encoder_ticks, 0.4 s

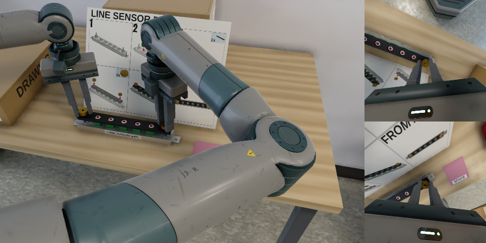R joints 67 60 -60 103 -100 102 91, 579 -412 59, 0 0 -100, -78 -62 0, 24. L joints 87 -10 -88 61 86 -91 -91, 633 -174 58, 0 0 -100, -30 95 0, 25. Torso joints 553. Camera 11 -455 604, 73 0 -69, 0 -100 1
2809,2726,1362,3220,915,3205,3083,24,3037,1939,1050,2746,3022,1014,1008,25,553

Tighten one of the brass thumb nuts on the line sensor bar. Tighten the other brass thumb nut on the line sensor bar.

2799,2719,1392,3220,914,3228,3743,0,3052,1941,1039,2752,3042,1020,346,0,545
